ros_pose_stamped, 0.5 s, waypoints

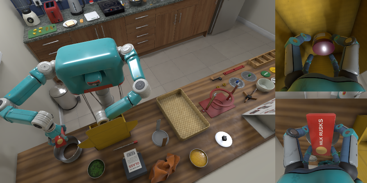R 440 -257 1027, 1 -8 -100, 58 81 -6, 77, tips 0 -44 123, 45 0 123, 0 47 123, -43 0 124. L 432 65 895, 0 21 -98, -73 -67 -14, 73, tips 0 44 123, 42 0 123, 0 -42 123, -42 0 123. Base. Camera 878 172 1870, -60 10 -80, 24 97 -6
right_pose: {position: {x: 0.4403, y: -0.2571, z: 1.0274}, orientation: {x: 0.302, y: 0.952, z: -0.038, w: 0.019}}
right_gripper: {position: 0.0774}
right_thumb: {thumb_x: 0.0000, thumb_y: -0.0441, thumb_z: 0.1232}
right_index: {index_x: 0.0449, index_y: 0.0000, index_z: 0.1232}
right_middle: {middle_x: 0.0000, middle_y: 0.0466, middle_z: 0.1231}
right_ring: {ring_x: -0.0432, ring_y: 0.0000, ring_z: 0.1235}
left_pose: {position: {x: 0.4317, y: 0.0650, z: 0.8949}, orientation: {x: -0.913, y: 0.394, z: 0.042, w: 0.096}}
left_gripper: {position: 0.0727}
left_thumb: {thumb_x: 0.0000, thumb_y: 0.0438, thumb_z: 0.1230}
left_index: {index_x: 0.0424, index_y: 0.0000, index_z: 0.1230}
left_middle: {middle_x: 0.0000, middle_y: -0.0424, middle_z: 0.1229}
left_ring: {ring_x: -0.0423, ring_y: 0.0000, ring_z: 0.1230}
base: {forward: 0.0000, left: 0.0000, turn_left: 0.000}

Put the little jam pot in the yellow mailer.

right_pose: {position: {x: 0.4404, y: -0.2572, z: 1.0279}, orientation: {x: 0.301, y: 0.953, z: -0.038, w: 0.019}}
right_gripper: {position: 0.0627}
right_thumb: {thumb_x: 0.0000, thumb_y: -0.0346, thumb_z: 0.1221}
right_index: {index_x: 0.0310, index_y: -0.0050, index_z: 0.1220}
right_middle: {middle_x: 0.0010, middle_y: 0.0366, middle_z: 0.1221}
right_ring: {ring_x: -0.0320, ring_y: -0.0040, ring_z: 0.1224}
left_pose: {position: {x: 0.4191, y: 0.0638, z: 0.9826}, orientation: {x: -0.913, y: 0.394, z: 0.042, w: 0.096}}
left_gripper: {position: 0.0720}
left_thumb: {thumb_x: 0.0000, thumb_y: 0.0421, thumb_z: 0.1229}
left_index: {index_x: 0.0428, index_y: 0.0000, index_z: 0.1230}
left_middle: {middle_x: 0.0000, middle_y: -0.0429, middle_z: 0.1229}
left_ring: {ring_x: -0.0426, ring_y: 0.0000, ring_z: 0.1231}
